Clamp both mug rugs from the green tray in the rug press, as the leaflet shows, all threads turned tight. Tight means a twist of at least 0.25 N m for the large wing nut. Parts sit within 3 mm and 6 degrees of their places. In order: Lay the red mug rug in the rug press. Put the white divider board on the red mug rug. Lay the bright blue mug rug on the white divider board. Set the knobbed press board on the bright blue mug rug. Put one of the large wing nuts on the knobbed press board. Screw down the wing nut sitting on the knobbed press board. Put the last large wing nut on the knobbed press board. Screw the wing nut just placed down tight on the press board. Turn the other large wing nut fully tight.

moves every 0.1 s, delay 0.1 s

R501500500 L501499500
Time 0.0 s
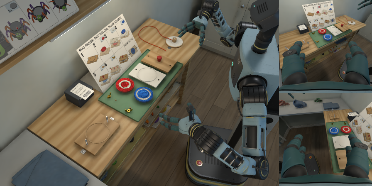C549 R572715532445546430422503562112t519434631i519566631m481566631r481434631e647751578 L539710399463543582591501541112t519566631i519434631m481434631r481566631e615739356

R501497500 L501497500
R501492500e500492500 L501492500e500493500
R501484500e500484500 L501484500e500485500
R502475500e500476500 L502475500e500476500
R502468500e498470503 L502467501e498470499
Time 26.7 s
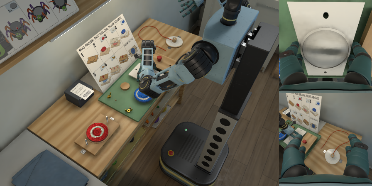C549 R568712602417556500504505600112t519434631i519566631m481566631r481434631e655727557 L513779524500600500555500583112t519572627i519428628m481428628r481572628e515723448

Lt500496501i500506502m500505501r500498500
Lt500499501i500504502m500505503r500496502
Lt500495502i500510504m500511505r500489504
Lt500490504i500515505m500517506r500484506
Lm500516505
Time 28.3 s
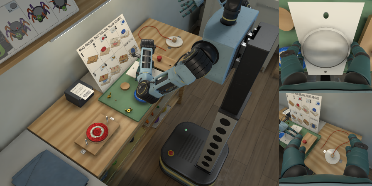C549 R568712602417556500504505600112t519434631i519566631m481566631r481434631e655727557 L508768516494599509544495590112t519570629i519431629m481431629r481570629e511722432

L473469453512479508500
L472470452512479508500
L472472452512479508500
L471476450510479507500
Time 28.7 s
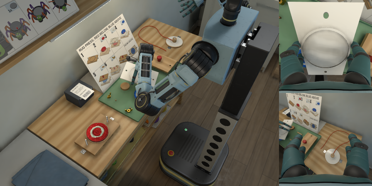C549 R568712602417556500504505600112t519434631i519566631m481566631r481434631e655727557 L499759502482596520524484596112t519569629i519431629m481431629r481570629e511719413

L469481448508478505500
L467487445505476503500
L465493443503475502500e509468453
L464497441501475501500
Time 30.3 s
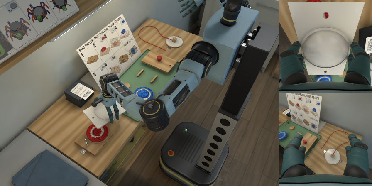C549 R567711602417556500504505600112t519434631i519566631m481566631r481434631e655727557 L457758435487599502429490569112t519569629i519431629m481431629r481570629e515687380

L477513461499485489500
L481515468499489492500
L486515475499493496500
L491513483
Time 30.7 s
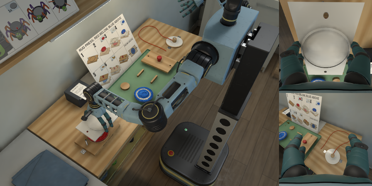C549 R567711602417556500504505600112t519434631i519566631m481566631r481434631e655727557 L449762423500600501418499557112t519569629i519431629m481431629r481570629e513693384

L495509489
L498505494
hold
hold
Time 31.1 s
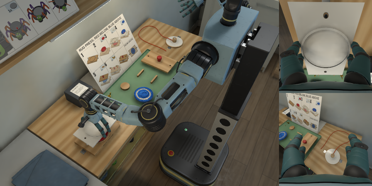C549 R567711602417556500504505600112t519434631i519566631m481566631r481434631e655727557 L447765420500600500417500555112t519569629i519431629m481431629r481570629e513694384

hold
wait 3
L502498501
hold
hold
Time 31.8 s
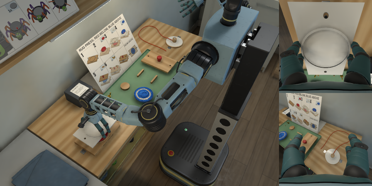C549 R567711602417556500504505600112t519434631i519566631m481566631r481434631e655727557 L447765420500600500417500555112t519569629i519431629m481431629r481570629e513694384

hold
L501498500
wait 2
L501499500
L501501501
L501503501
L501505501
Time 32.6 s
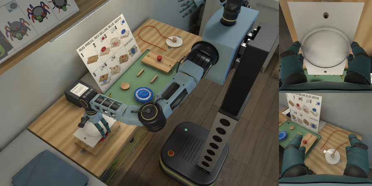C549 R567711602417556500504505600112t519434631i519566631m481566631r481434631e655727557 L447766420500600500417500555112t519569629i519431629m481431629r481570629e513695385

L501506500
L501506500
L502505500
L502504500
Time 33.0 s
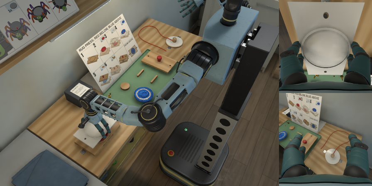C549 R567711602417556500504505600112t519434631i519566631m481566631r481434631e655727557 L447768420500600500417500555112t519569629i519431629m481431629r481570629e513696385

hold
hold
hold
hold
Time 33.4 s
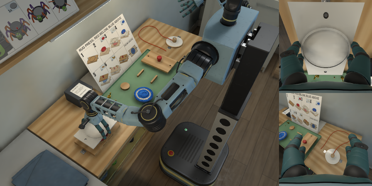C549 R567711602417556500504505600112t519434631i519566631m481566631r481434631e655727557 L447769420500600500417500555112t519569629i519431629m481431629r481570629e513696385

L501501500
L501503500
L501507500
L501510500
L501513500
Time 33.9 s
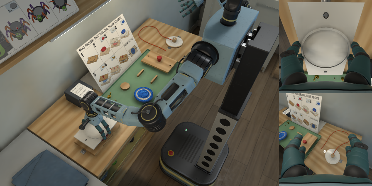C549 R567711602417556500504505600112t519434631i519566631m481566631r481434631e655727557 L447771420500600500417500555112t519569629i519431629m481431629r481570629e513697386

L501514500
L501514500
L501512500500500500500
L501509500
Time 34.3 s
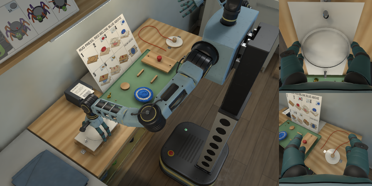C549 R567711602417556500504505600112t519434631i519566631m481566631r481434631e655727557 L447776420500600500417500555112t519569629i519431629m481431629r481570629e513700387

L501505500
hold
Lt500493503i500510504m500511504r500489504
Lt500498501i500503501m500504501r500496501
L501500500t500501499i500499499m500499499r500501499
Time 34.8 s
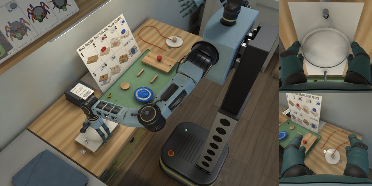C549 R567712602417556500504505600112t519434631i519566631m481566631r481434631e655727557 L447777420500600500417500555112t519570628i519430628m481430628r481570628e513701388

Lt500503498i500497498m500497498r500503498
Lt500505497i500495497m500495497r500505497
Lt500507496i500494496m500493496r500506496
Lt500505497r500505497
Li500497498
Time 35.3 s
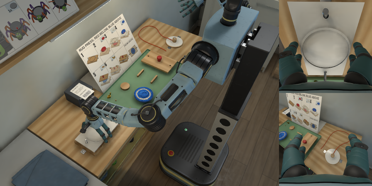C549 R567712602417556500504505600112t519434631i519566631m481566631r481434631e655727557 L447777420500600500417500555112t519577624i519424625m481424625r481576625e513701388

hold
Li500499500
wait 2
L501495499
L501490499
L501480500
L502471501t500494504i500507504m500506504r500495504
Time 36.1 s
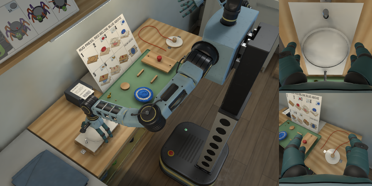C549 R567712602417556500504505600112t519434631i519566631m481566631r481434631e655727557 L447776420500600500417500555112t519578624i519422624m481422624r481577624e513700387

L507466505500502502500t500497502i500503501m500502501r500498501
L513465510500505503500t500496502i500508504m500508504r500493503
L522469520500510507500t500495503i500504502m500505503r500494503e506468481
L531475528500514509500t500496503i500502502r500497503
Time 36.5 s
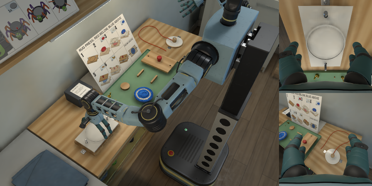C549 R567711602417556500504505600112t519434631i519566631m481566631r481434631e655727557 L449766422497600500418498557112t519573627i519428627m481428627r481573627e514691382

L539481537500518512500t500497502i500502501m500503502
L545486542500520512500t500496502i500502502m500504502r500497502
L549489545500521513500i500503502r500496502
L551490546500522512500i500503502
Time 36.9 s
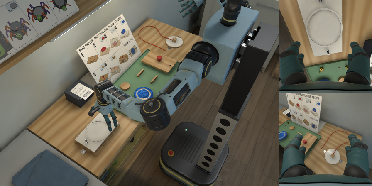C549 R567711602417556500504505600112t519434631i519566631m481566631r481434631e655727557 L460760433484599500431489571112t519568630i519431629m481432630r481570629e514675379

L551491545501522512500t500497501i500504501m500505502r500492503
L551492545501523511500t499500500i500501501m500499500r500498501
L551496545501523508500t500501500m500499500r500501500
L551499547500523504500t500501500m500499500r500502499e513568497
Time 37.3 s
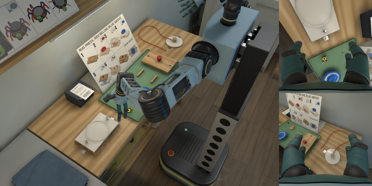C549 R567712602417556500504505600112t519434631i519566631m481566631r481434631e655727557 L475757447471596505452481586112t518566631i519433631m481434631r481565632e514673379

L551503548500523500500e516584505
L551505550499524497500
L552508552499525496500
L552508552498525495500
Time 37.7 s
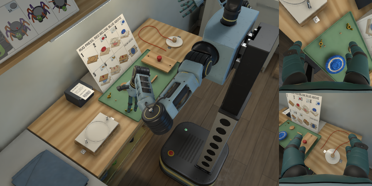C549 R567711602417556500504505600112t519434631i519566631m481566631r481434631e655727557 L491758462473596511475482595112t519567631i519433631m481433631r481566631e519699382

L549508549498524495500
L545507543499521495500
L535506533499517496500
L525504523500512497500
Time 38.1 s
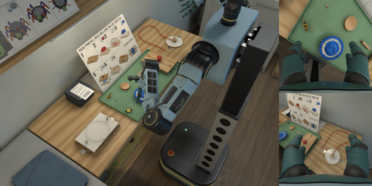C549 R567712602417556500504505600112t519434631i519566631m481566631r481434631e655727557 L506761477481597515499485599112t519567631i519433631m481434631r481566631e519714394

L515502513
hold
hold
hold
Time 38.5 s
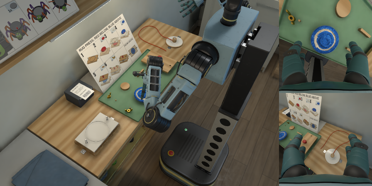C549 R568712602417556500504505600112t519434631i519566631m481566631r481434631e655727557 L511762482484597516507485599112t519567631i519433631m481434631r481566631e519717397

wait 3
L500500498
hold
L500501498
hold
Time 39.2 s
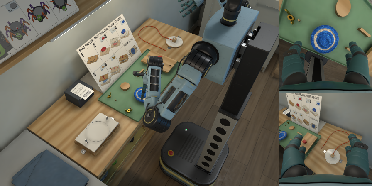C549 R568712602417556500504505600112t519434631i519566631m481566631r481434631e655727557 L511762482485597516507485599112t519567631i519433631m481434631r481566631e519717397

L500500499
hold
hold
L499503500498500499500
L498507501497500497500
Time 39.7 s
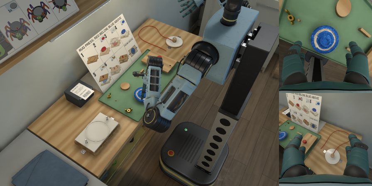C549 R568712602417556500504505600112t519434631i519566631m481566631r481434631e655727557 L511762481485598516507485599112t519567631i519433631m481434631r481566631e519717397

L495514504493500494500
L493520506491500491500
L492524507489500489500
L493525507490500490500
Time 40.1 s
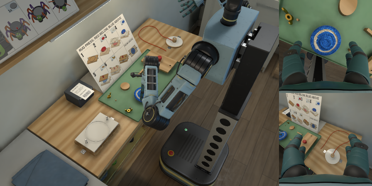C549 R568712602417556500504505600112t519434631i519566631m481566631r481434631e655727557 L509768483493600507506493600112t519567631i519433631m481434631r481566631e518720403

L495523505492500493500
L498521502
L499518500498500498500
L500516499
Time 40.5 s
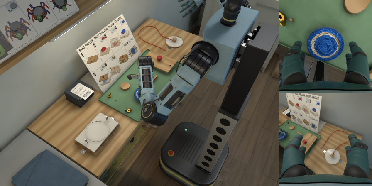C549 R568712602417556500504505600112t519434631i519566631m481566631r481434631e655727557 L508775484500600500505500600112t519567631i519433631m481434631r481566631e518723408

L500512499
L500508500
hold
hold
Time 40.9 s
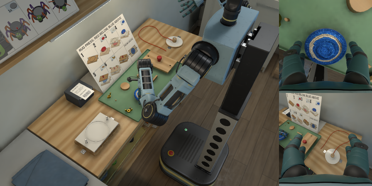C549 R568712602417556500504505600112t519434631i519566631m481566631r481434631e655727557 L507778484500600500505500600112t519567631i519433631m481434631r481566631e518723409

hold
L501500499t500494500i500507500m500506500r500493500
Lt500493501i500506501m500505501r500495501
Lt500495502i500509503m500509503r500491503
Lt500495500i500504500m500504500r500495500
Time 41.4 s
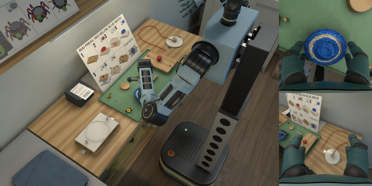C549 R568712602417556500504505600112t519434631i519566631m481566631r481434631e655727557 L508778484500600500505500600107t519561631i519438632m481438632r481561631e518723409

Lm500498499r500497499
Lt500499500i500501500m500502500r500498500
Lt500496502i500510503m500512503r500491503
Lt500491503i500518504m500520504r500484504
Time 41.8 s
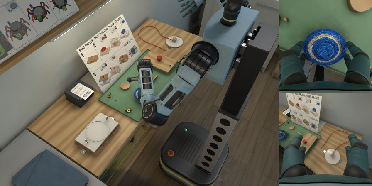C549 R568712602417556500504505600112t519434631i519566631m481566631r481434631e655727557 L508778484500600500505500600104t519560631i519439632m481438631r481559631e518723409

hold
Lr500484503
Lt500491502m500516503
Li500515503
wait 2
L500497499
L500494499
L498487496501499501500
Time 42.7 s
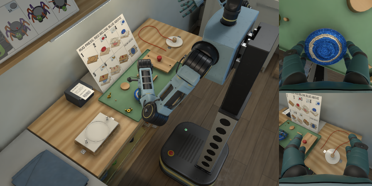C549 R568712602417556500504505600112t519434631i519566631m481566631r481434631e655727557 L508778484500600500505500600101t519559632i519442633m481441632r481558632e518723409

L494480493502497503500
L488474485504493505500e499489481
L482470478505490508500e500484472
L476467471507486510500e502476462
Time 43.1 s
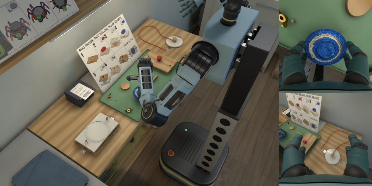C549 R568712602417556500504505600112t519434631i519566631m481566631r481434631e655727557 L505772482497600502501498600101t519559632i519442633m481441632r481558632e518720404

L471466465508484512500e502468456
L468467462509483513500
L466469460508482513500
L464474458507481512500
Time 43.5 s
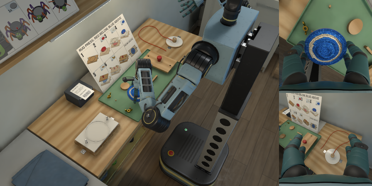C549 R568712602417556500504505600112t519434631i519566631m481566631r481434631e655727557 L496761472483598510485488598101t519559632i519442633m481441632r481558632e518709389

L461480456505480510500
L460488455504479508500
L459493455503479507500
L459497457502479504500e479400499
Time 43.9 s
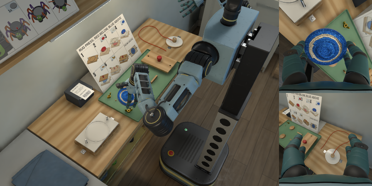C549 R567712602417556500504505600112t519434631i519566631m481566631r481434631e655727557 L483756458471595511465479591101t519559632i519442633m481441632r481558632e518688378

L459499458501480502500
L459500458501479497500
L460501458500479493500
L462503459500480489500
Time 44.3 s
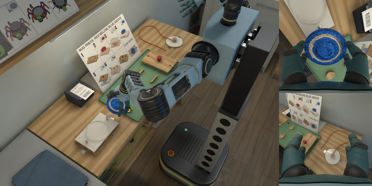C549 R567712602417556500504505600112t519434631i519566631m481566631r481434631e655727557 L470756445468595505446477581101t519559632i519442633m481441632r481558632e512664381

L464505463500482486500
L466507463501482484500
L469509464501482482500
L473511466501484483500
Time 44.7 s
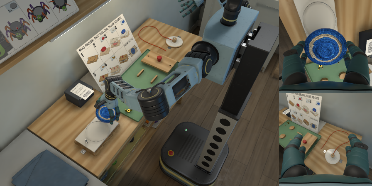C549 R567712602417556500504505600112t519434631i519566631m481566631r481434631e655727557 L458757432482598500428486568101t519559632i519442633m481441632r481558632e515679378

L477514472501488485500
L480516478500492489500
L483516482500495493500
L488514487499497497500
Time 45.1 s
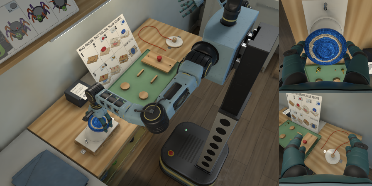C549 R567711602417556500504505600112t519434631i519566631m481566631r481434631e655727557 L450762423498600501418498557100t519559632i519442633m481441632r481559632e515694383

L492510491
L496506494
hold
hold
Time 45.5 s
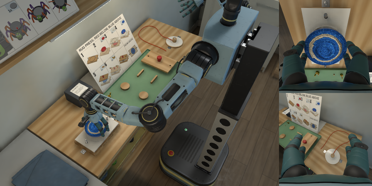C549 R567711602417556500504505600112t519434631i519566631m481566631r481434631e655727557 L447765420500600500417500555100t519559632i519442633m481441632r481559632e514697385

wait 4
L501499501t499491502i501514502m501516503r501483503
hold
hold
hold
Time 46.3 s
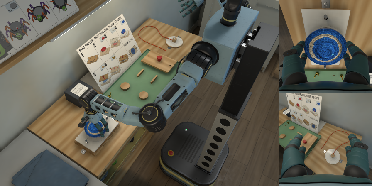C549 R567711602417556500504505600112t519434631i519566631m481566631r481434631e655727557 L447766420500600500417500555101t519559632i519442633m481441632r481558632e514697385

L502502500
L502506501
L503511501
L503515502
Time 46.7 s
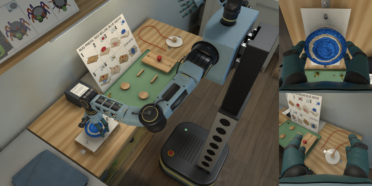C549 R567711602417556500504505600112t519434631i519566631m481566631r481434631e655727557 L447767420500600500417500555101t519559632i519442632m481441632r481558632e514698385

L503515501
L502514501
L501510500
L501507500
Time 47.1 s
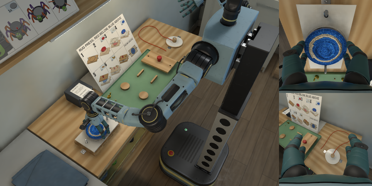C549 R567711602417556500504505600112t519434631i519566631m481566631r481434631e655727557 L448772421500600500417500555101t519559632i519442632m481441632r481558632e514700387

L501504500500500500500
Lt499493502i501511503m501513503r501488503
Lt500498501i500504501m500504501r500496501
Lt500501500i500499500m500499500r500501500
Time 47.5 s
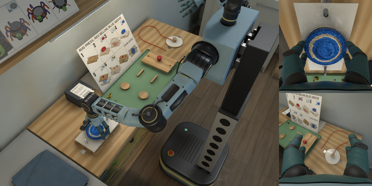C549 R567711602417556500504505600112t519434631i519566631m481566631r481434631e655727557 L448773421500600500417500555102t518559632i519441633m481440632r481559632e514701387

Lt500503500i500497500m500497500r500503500
Lt500505499i500495499m500495499r500505499
Lr500504500
Lt500502500m500498500
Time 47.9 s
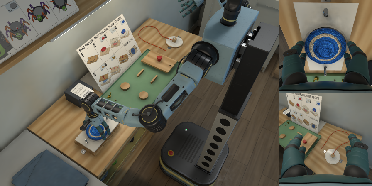C549 R567712602417556500504505600112t519434631i519566631m481566631r481434631e655727557 L448773421500600500417500555111t519564631i519437632m481436631r481564632e514701387

Lt500501500m500499500r500502500
Lt500502499i500498499m500498499r500502499
Li500497499r500502499
Lt500502499i500497499m500498499r500502499
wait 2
L501495500
L501490500m500499500
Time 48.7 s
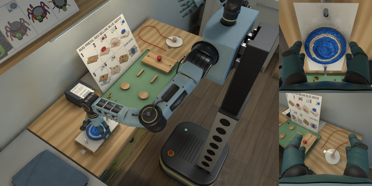C549 R567711602417556500504505600112t519434631i519566631m481566631r481434631e655727557 L448773421500600500417500555112t519567630i519433631m481433630r481567631e514701387

L503482502500501500500i500499500
L506475506500502501500t500495501i500507501m500505501r500493501
L512472516501506503500t500489501i500512501m500513501r500487501
L520472527502509505500t500487500i500513500r500488500e505483487
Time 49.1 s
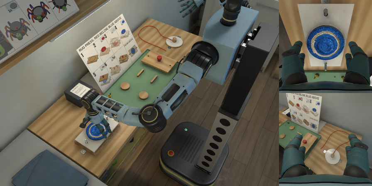C549 R567711602417556500504505600112t519434631i519566631m481566631r481434631e655727557 L449766423499600500418499557106t519562631i519439632m481438631r481561632e514697385

L529477539502514506500t500489500i500511500m500511500r500490500
L537481550503518507500t500489499i500510499m500510499r500490499
L542485556503521508500t500488500i500511500m500510500r500490500
L544486559503522509500t500488500i500511500m500511500r500490500
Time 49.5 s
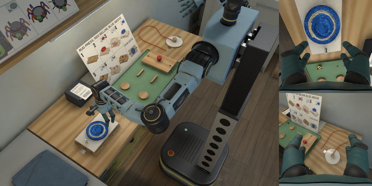C549 R567711602417556500504505600112t519434631i519566631m481566631r481434631e655727557 L458760436491600503429492570078t519546631i519452631m481451631r481548631e516692381

L545487561503522509500t500487500i500512500m500512500r500489500
L545488561504522510500t500488500i500512500m500511500r500489500
L545488561504522510500t500488500i500512500m500511500r500489500
L544488561504522510500t500488500i500512500m500512500r500489500
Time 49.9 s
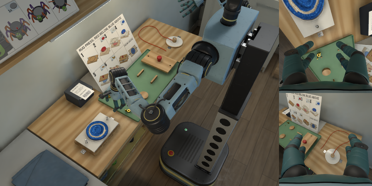C549 R567712602417556500504505600112t519434631i519566631m481566631r481434631e655727557 L472756455482598508449483584049t519531631i519466631m481464631r481536632e516695382

L544487561504522510500t500488500i500512500m500512500r500488500
L544488561503522509500t500495500i500512500m500513500r500487500
L544489561503523509500t500496500i500506500m500506500r500494500
L544492561504523508500i500505500m500506500r500494500
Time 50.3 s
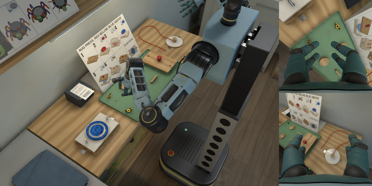C549 R567712602417556500504505600112t519434631i519566631m481566631r481434631e655727557 L485753474474595516473477593026t519521631i519479631m481477632r481523632e515706391

L543495561504523506500t500496499i500505498m500505498r500495498
L544499560504522505500t500499500i500501500m500502500r500498500
L543502560504522503500m500501500r500499500
L544503560504522503500e502528550
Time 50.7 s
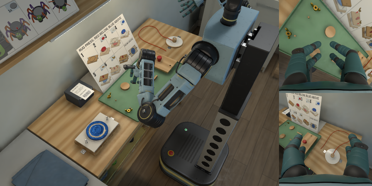C549 R568712602417556500504505600112t519434631i519566631m481566631r481434631e655727557 L499752494474593526498472596021t519519631i519481631m481480631r481520631e514717405

L543504561504523502500e503525551
L544504561504523502500
L543504560504523502500
L544505560504523502500
